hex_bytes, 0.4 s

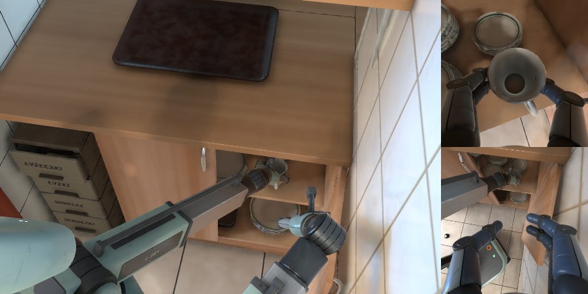R 185 1013 526, -2 83 56, 100 0 4, 40, tips 0 -29 145, 12 28 146, -12 28 147. L 184 1421 934, 35 71 61, 87 0 -50, 61, tips 0 42 145, 12 -37 146, -12 -35 147. Camera 1945, -1 81 59, 100 1 0

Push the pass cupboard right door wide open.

800800800800800800AF38008008008008008008008008007C07FC84B800800800A28800800800800800800800800800
